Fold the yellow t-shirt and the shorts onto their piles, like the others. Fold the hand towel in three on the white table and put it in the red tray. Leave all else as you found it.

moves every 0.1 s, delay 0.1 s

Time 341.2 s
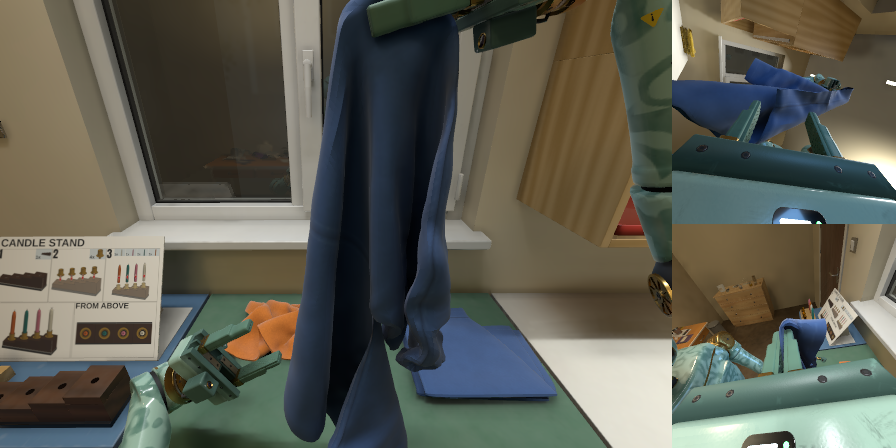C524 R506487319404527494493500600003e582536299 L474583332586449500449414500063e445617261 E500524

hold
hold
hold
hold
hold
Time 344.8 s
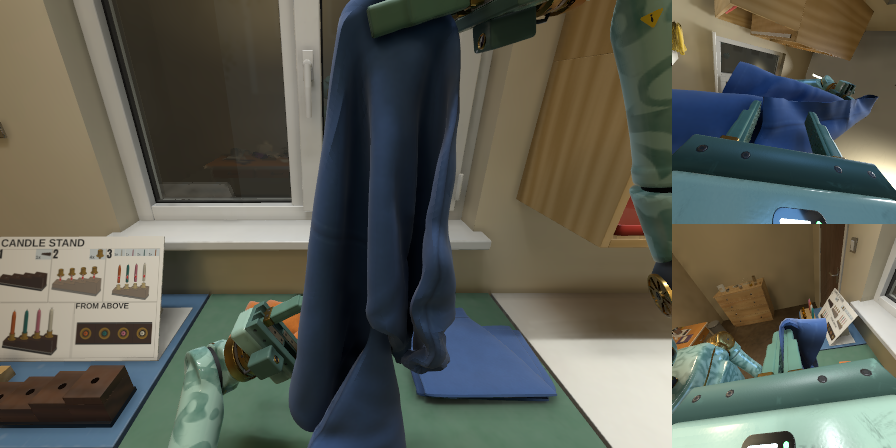C524 R506487319404527494493500600003e582536299 L500568329586449499449414500050e454616259 E500524

L500499499
L500499499500500500486
hold
L500499499500500500487
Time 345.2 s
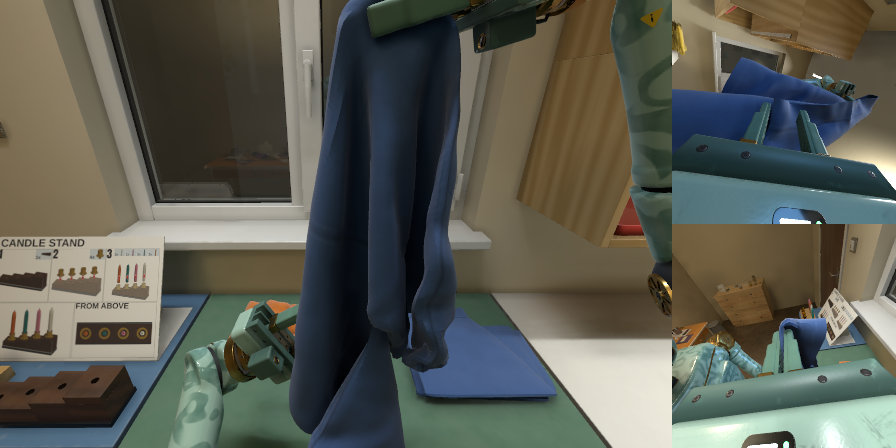C524 R506487319404527494493500600003e582536299 L500568329586449499449414500037e454616259 E500524

hold
L500500499500500500490
hold
L500499500500500500497
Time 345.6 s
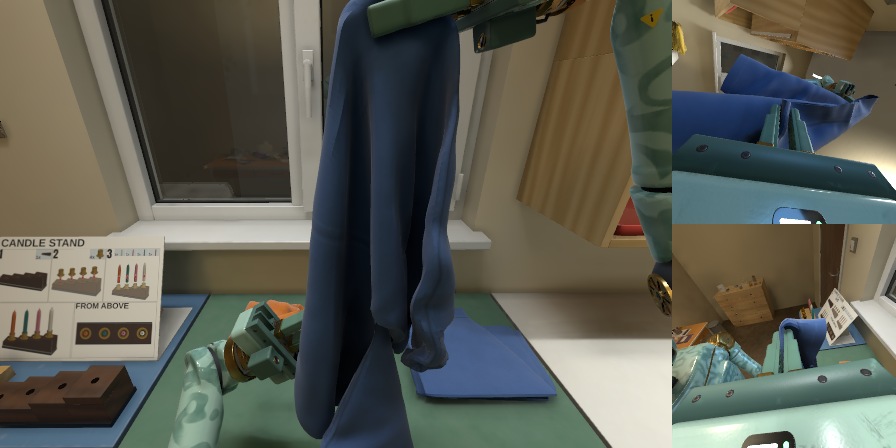C524 R506487319404527494493500600003e582536299 L500568329586449499449414500014e454616259 E500524

L500499500
hold
L500500499500500500495
L500499499500500500495
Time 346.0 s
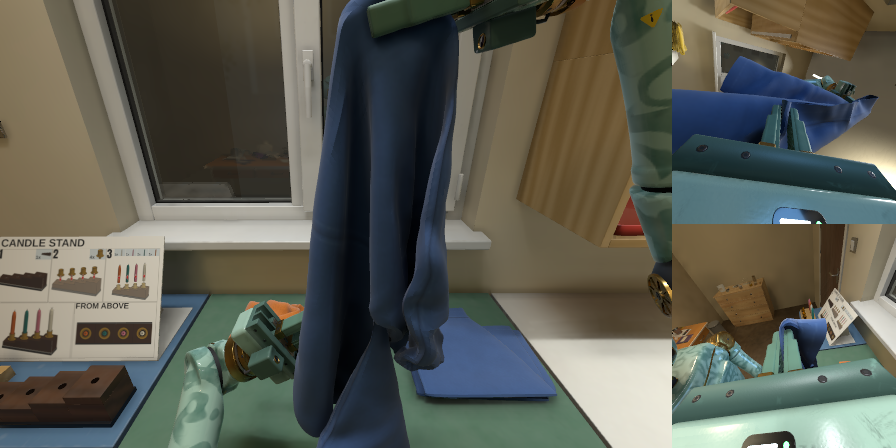C524 R506487319404527494493500600003e582536299 L500568329586449499449414500011e454616259 E500524

L500499499
hold
hold
hold
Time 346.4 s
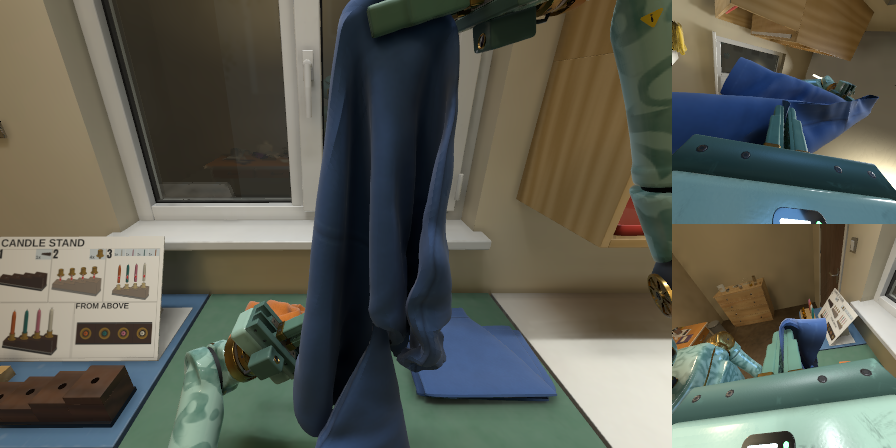C524 R506487319404527494493500600003e582536299 L500567329586449499449414500004e454616259 E500524

hold
hold
hold
hold
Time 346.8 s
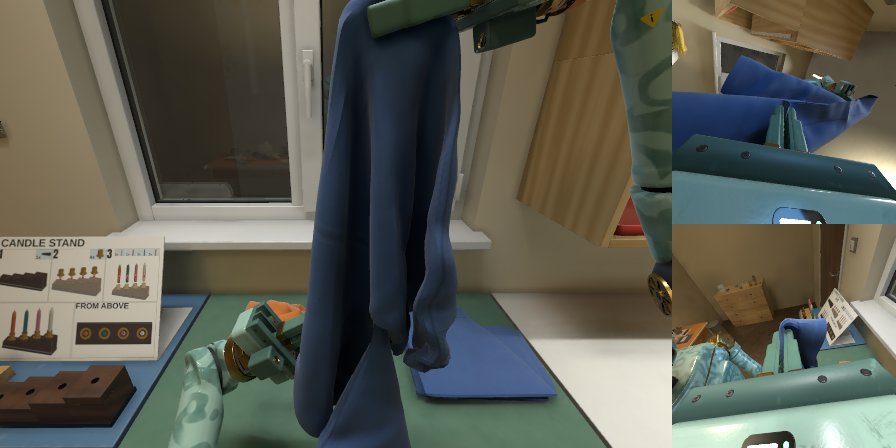C524 R506487319404527494493500600003e582536299 L500568329586449499449414500004e454616259 E500524

hold
hold
hold
hold
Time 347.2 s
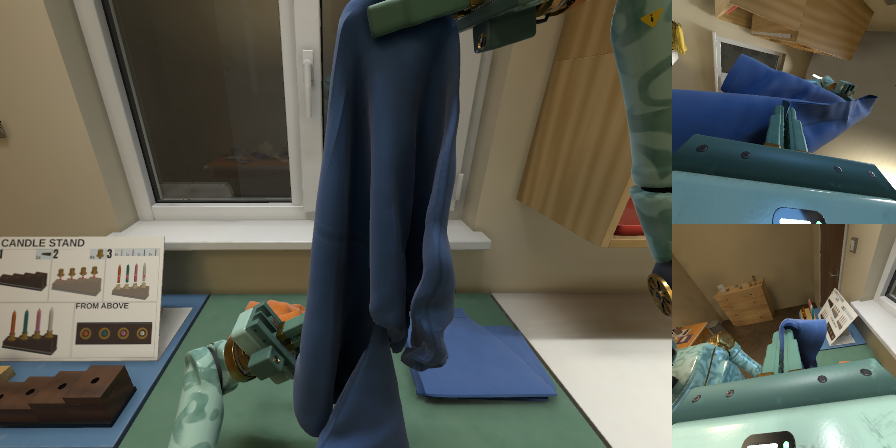C524 R506487319404527494493500600003e582536299 L500568329586449499449414500004e454616259 E500524

hold
hold
hold
hold
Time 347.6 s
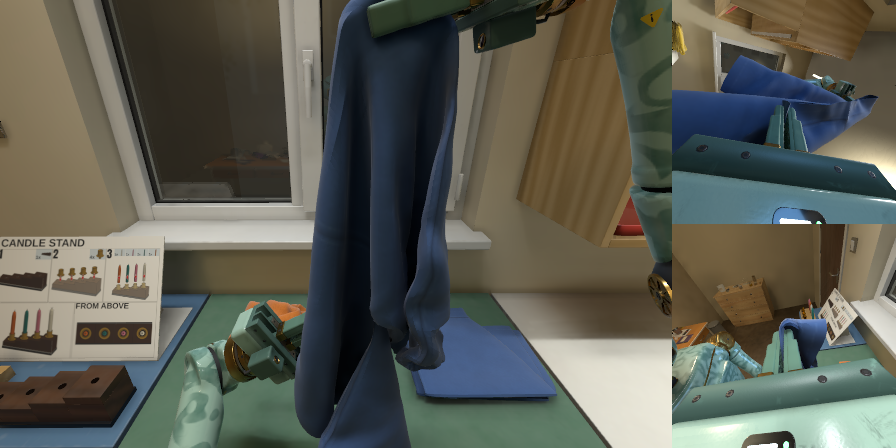C524 R506487319404527494493500600003e582536299 L500568329586449499449414500004e454616259 E500524

hold
hold
hold
hold
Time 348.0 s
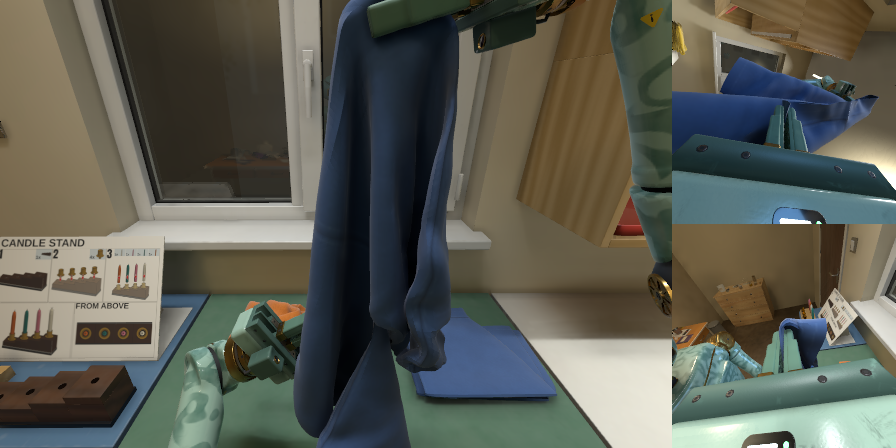C524 R506487319404527494493500600003e582536299 L500568329586449499449414500004e454616259 E500524

hold
hold
hold
hold
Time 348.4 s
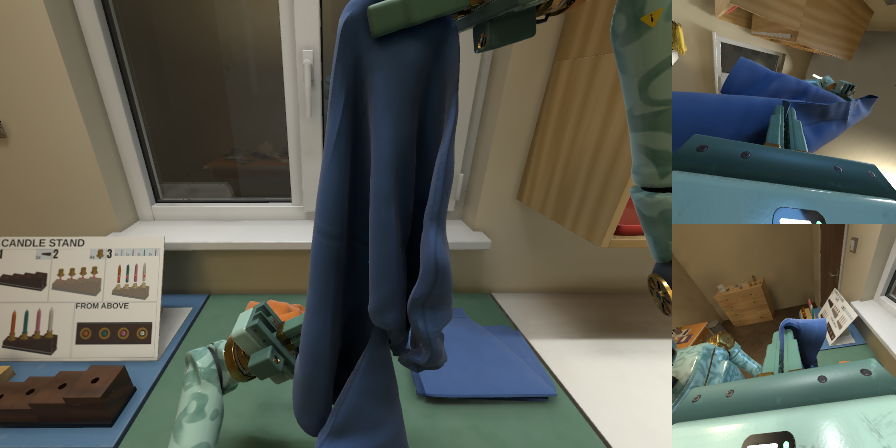C524 R506487319404527494493500600003e582536299 L500568329586449499449414500004e454616259 E500524

hold
hold
hold
hold
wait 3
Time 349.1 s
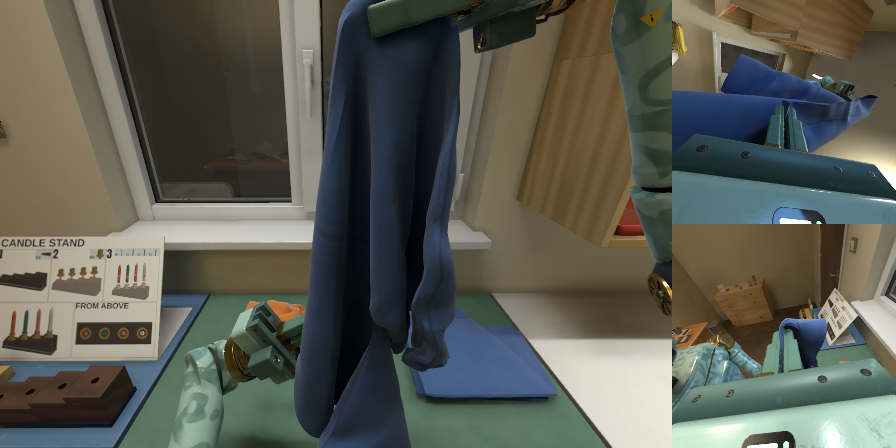C524 R506487319404527494493500600003e582536299 L500568329586449499449414500004e454616259 E500524

hold
hold
hold
hold
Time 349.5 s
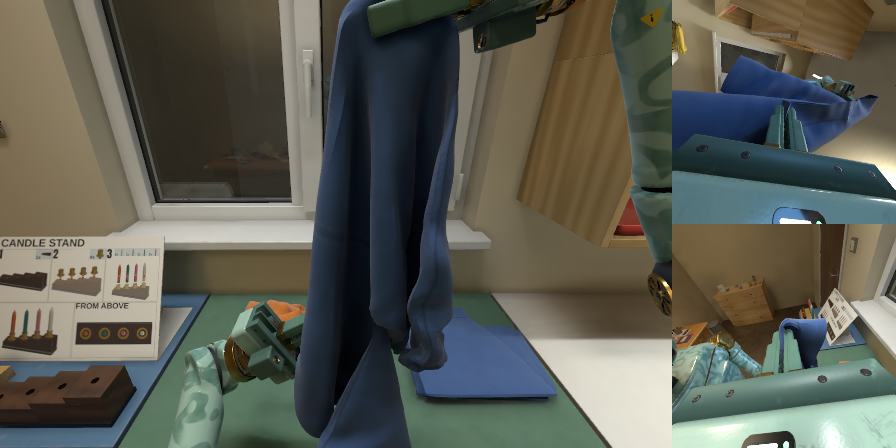C524 R506487319404527494493500600003e582536299 L500568329586449499449414500004e454616259 E500524

hold
hold
hold
hold
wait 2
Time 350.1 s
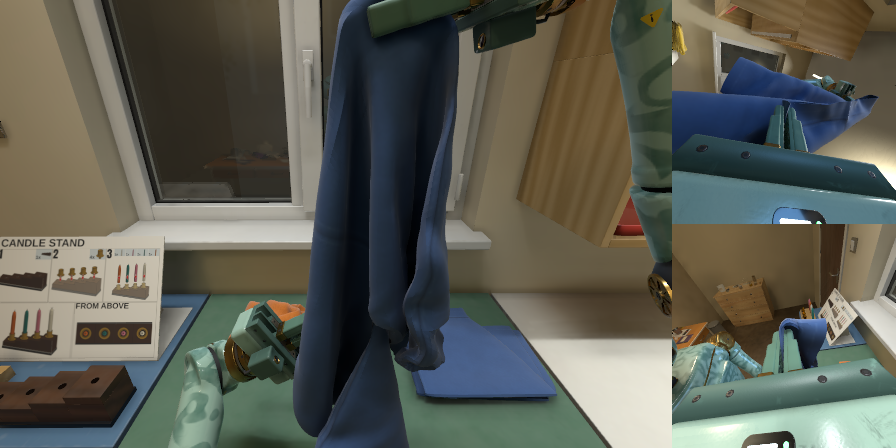C524 R506487319404527494493500600003e582536299 L500568329586449499449414500004e454616259 E500524

hold
hold
hold
hold
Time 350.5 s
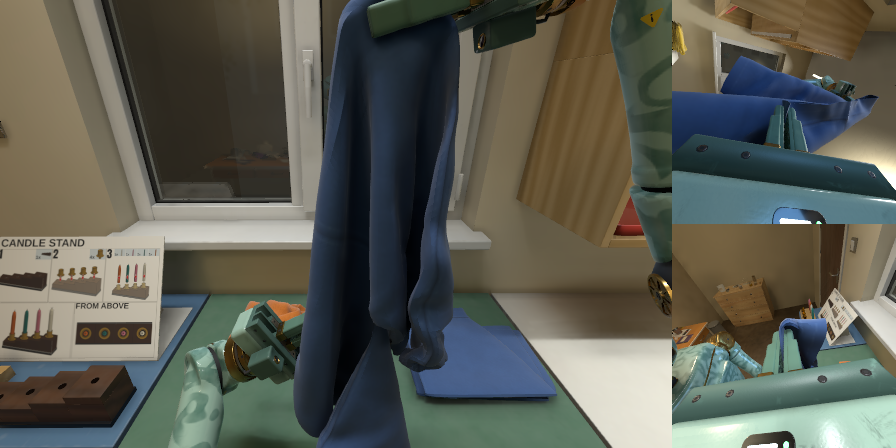C524 R506487319404527494493500600003e582536299 L500568329586449499449414500004e454616259 E500524

hold
hold
hold
hold
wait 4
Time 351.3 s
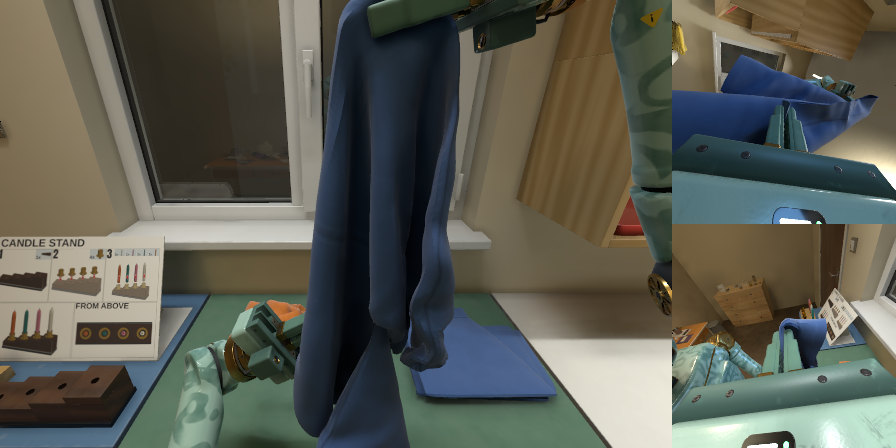C524 R506487319404527494493500600003e582536299 L500568329586449499449414500004e454616259 E500524

hold
R501499499 L497498500502499501500
R503500499500501500500 L494497501504498502500
R505501499500502500500 L490495501506497503500
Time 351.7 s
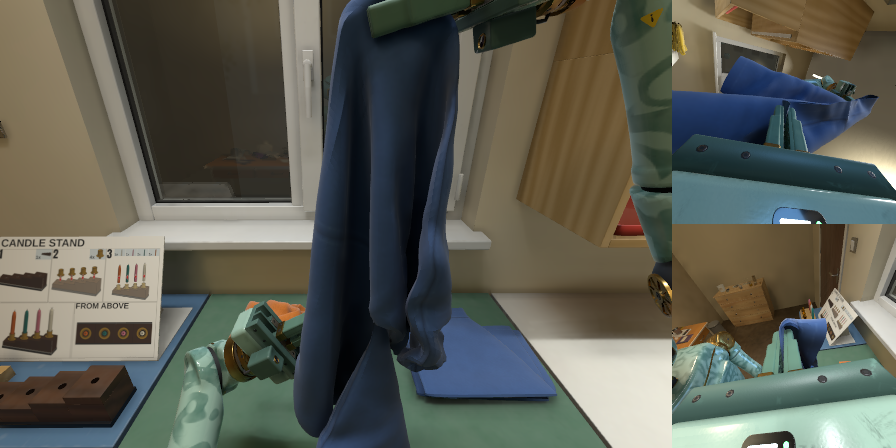C524 R506487319404527494493500600003e582536299 L500567329586450499450414499004e454616259 E500524

R507502499500502500500 L487493502509495504500
R509503499501502500500 L485491502511494506500
R509503498501503499500 L484489503512494506500
R509503498500504499500 L483488502513494506500
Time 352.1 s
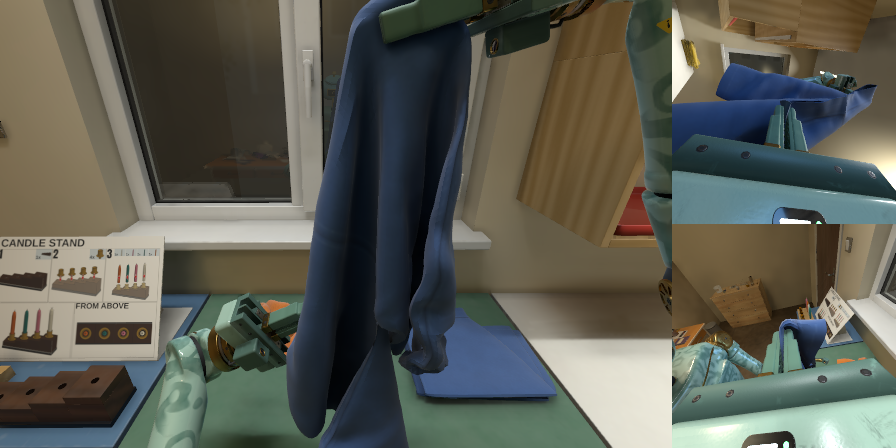C524 R509488319404528497497500600003e585538299 L495565330589455500455412485004e449616262 E500524

R509504498500503500500 L483488502513493506500
R510505499500503500500 L484488502513493507500
R510505499500503500500 L485488501513493507500e491495509
R510504499500503500500 L485487501512493506500
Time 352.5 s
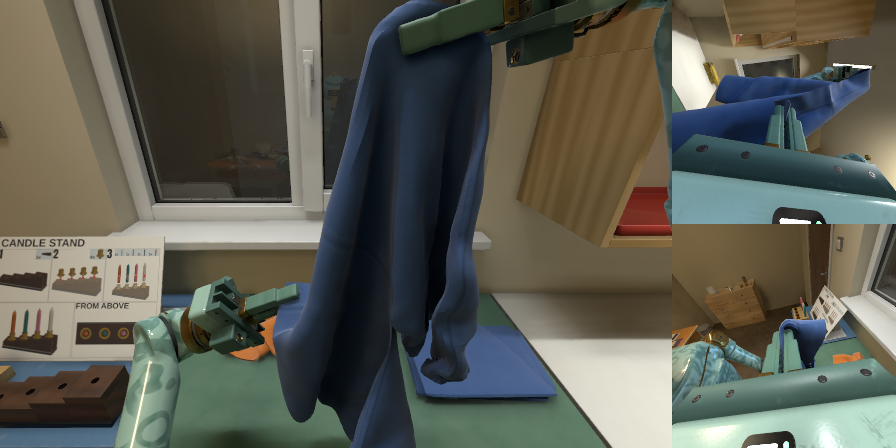C524 R514491319404528503503500600003e591541297 L487559331594465501468413462004e442613267 E500524

R510504499500503500500 L485486501512493506500
R509505500500504500500 L486486501513494506500
R509505500500504500500 L487486500513494506500
R509506500500503500500 L488485500513493506500
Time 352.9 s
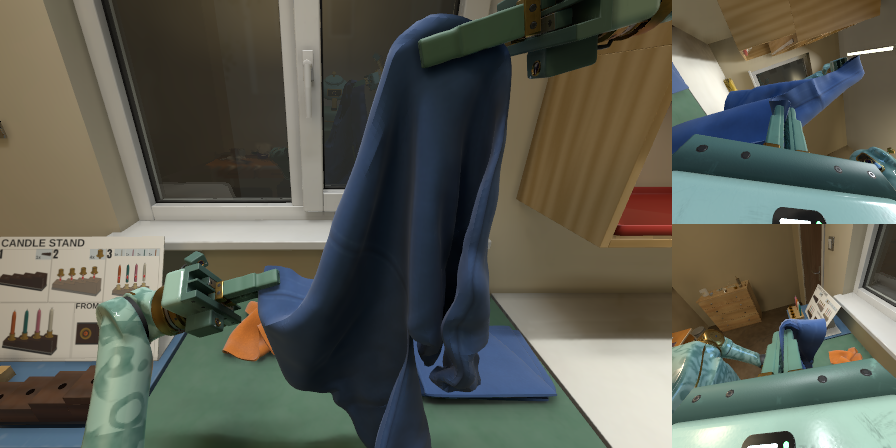C524 R517493319404528507507500600003e594543296 L481555332596472504479418446004e439611270 E500524

R509506499500503499500 L489485500513493506500
R509506499501503499500 L489485500512494507500e491491512
R509505500501503500500 L489484500512496508500e490489513
R509506500501503500500 L491484499512497509500
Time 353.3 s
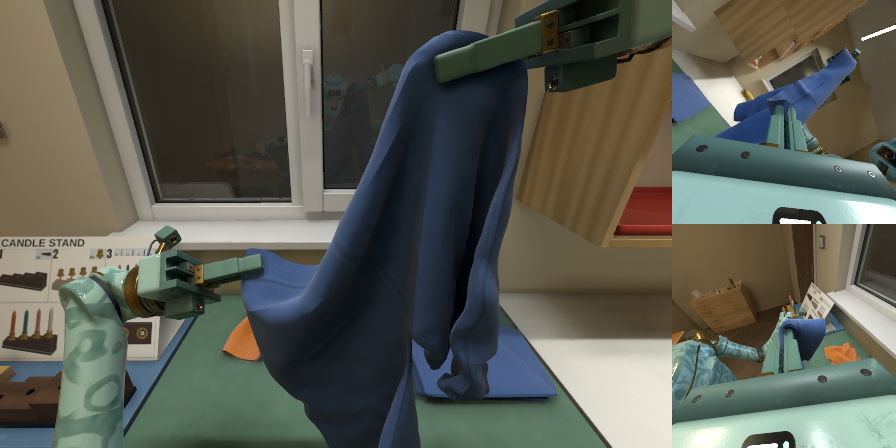C524 R521495319405529512512500599003e598545294 L476548332598480509492429430004e435608274 E500524

R509506500501503500500 L491484498513498510500
R508507500501502499500 L491484497512498510500
R508508500501502499500 L491483496512498509500
R508508500502502500500 L491482495512498509500
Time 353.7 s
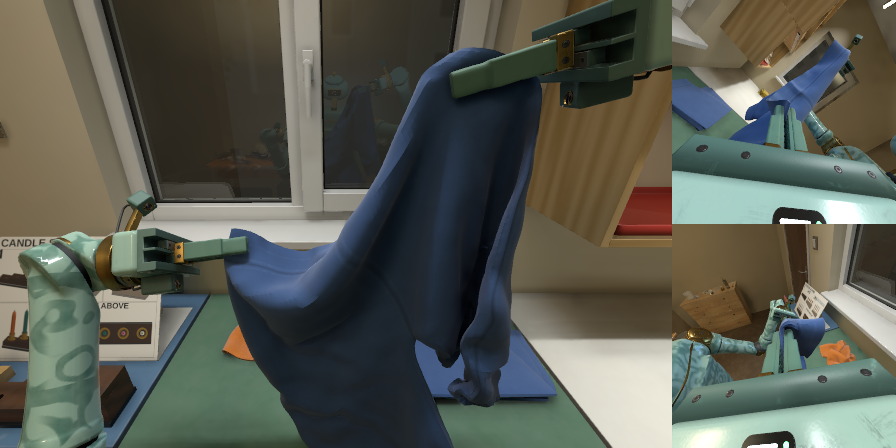C524 R525499320406529516517498599003e602549291 L472541331599494511505444417004e426600281 E500524

R509507500502502500500e504510497 L491482495512498510500
R509508500501502499500 L491481495512498510500
R508509500501502499500 L492481494512498509500e488480511
R508508501502503499500 L492480493513498509500e489480511
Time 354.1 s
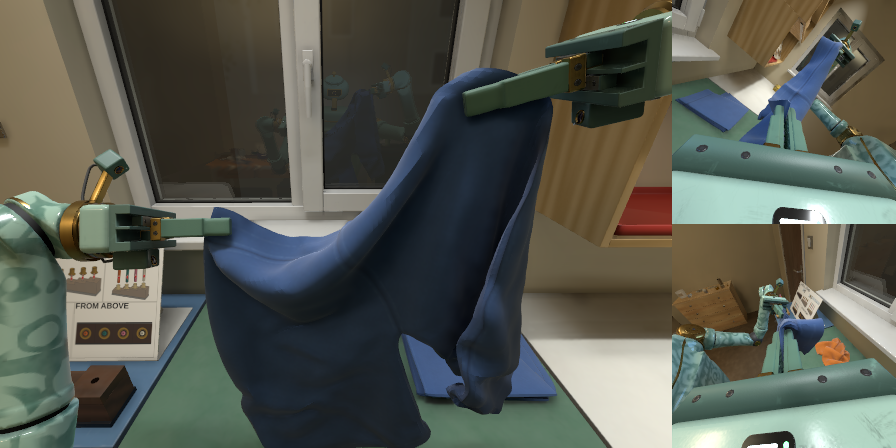C524 R529503320406529520520496598003e605553289 L468534330599506514515461409004e419592286 E500524

R508509501 L493479493513497510500e487478510
R508509500501502500500 L493479493512497510500e485477509
R508509500501502500500 L493478492512498509500e485476509
R508510501501503499500 L494478491512498510500e486475508
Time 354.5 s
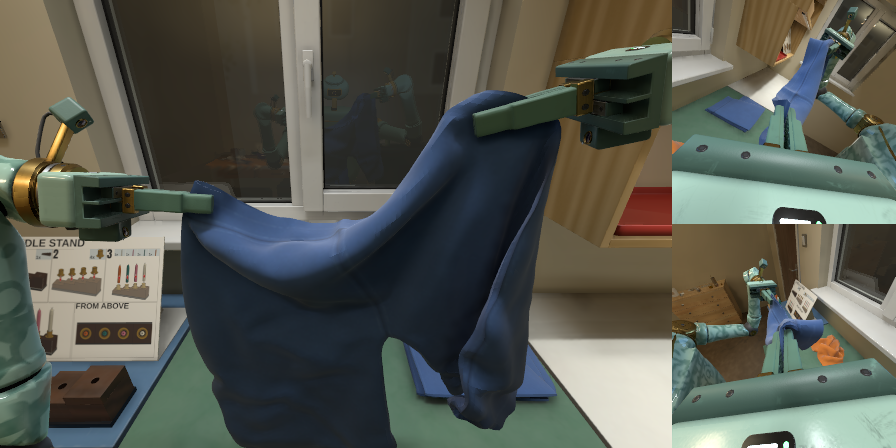C524 R532507321407529524523494597003e607557287 L465525327597517520523481404004e413583290 E500524

R508510501501503499500 L494478491512498509500
R507508500502502499500 L495479492511498508500
R506508500 L496482493509499508500
R504506501501501500500 L497486494507499506500
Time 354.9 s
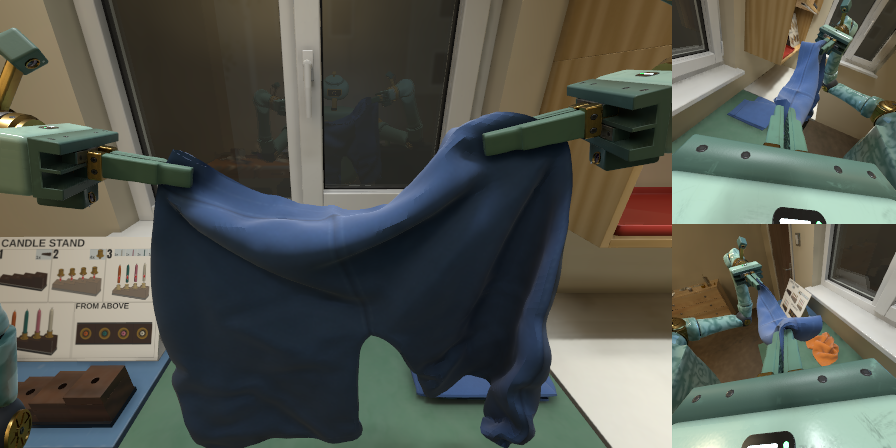C524 R535511322408529527526492596003e609560285 L463518324594524525526499404004e409575292 E500524

R503504501 L498490496505499504500
L499494497503499502500
R501500499500501499500
hold
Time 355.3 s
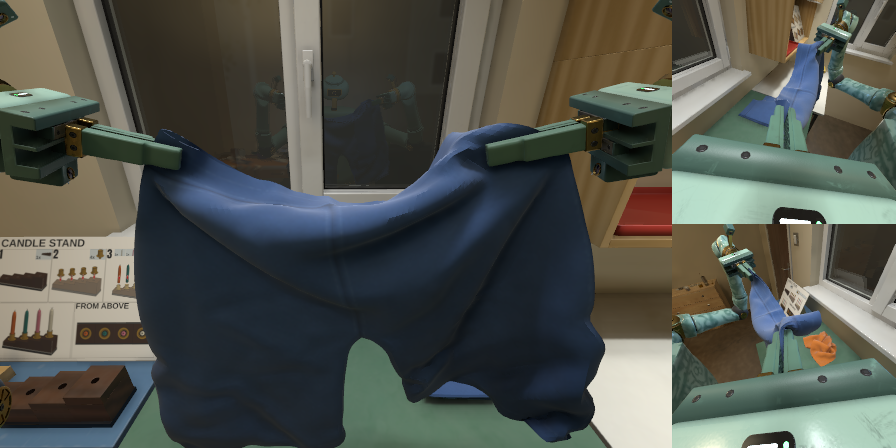C524 R536513322408528528527491596003e610562284 L462513322591529529527508404004e406569293 E500524

hold
hold
hold
hold
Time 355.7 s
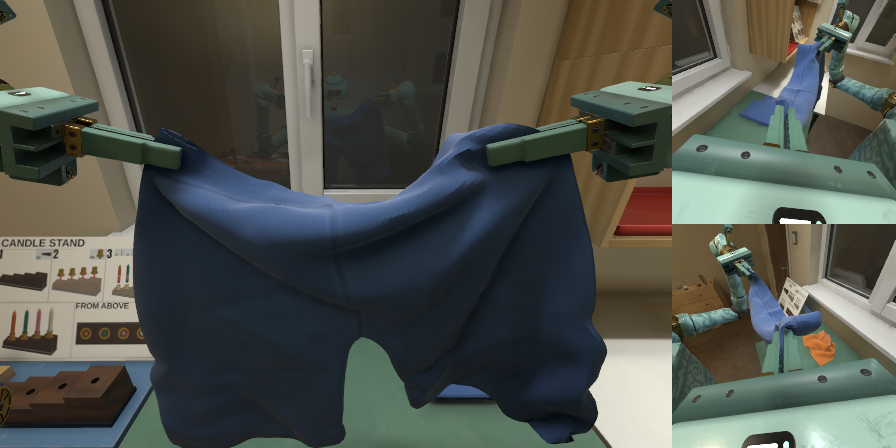C524 R537513322409529529528491596003e610562284 L462513322591528529527508404004e407569293 E500524

hold
hold
hold
hold
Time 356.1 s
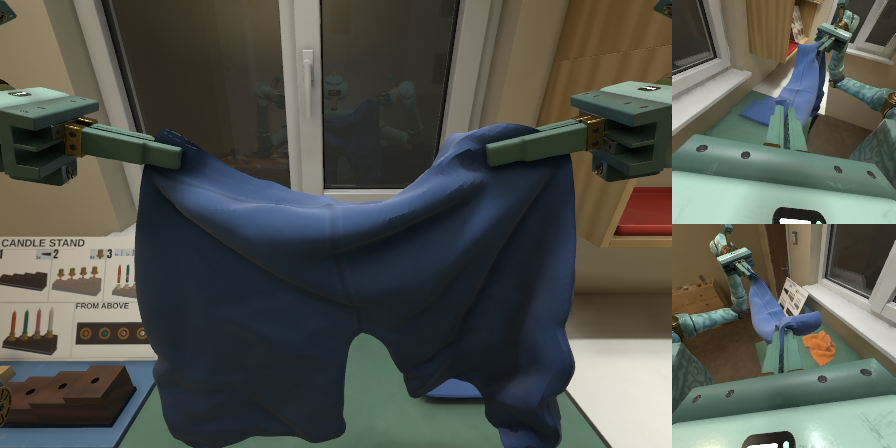C524 R537513322409529529528491596003e610562284 L462513322591528529527508404004e407569293 E500524

hold
hold
hold
hold
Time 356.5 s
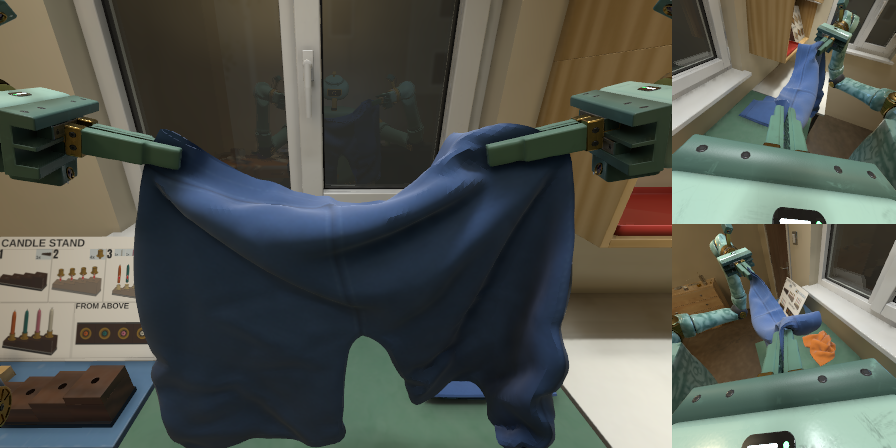C524 R537513322409529529528491596003e610562284 L462513322591528529527508404004e407569293 E500524

hold
hold
hold
hold
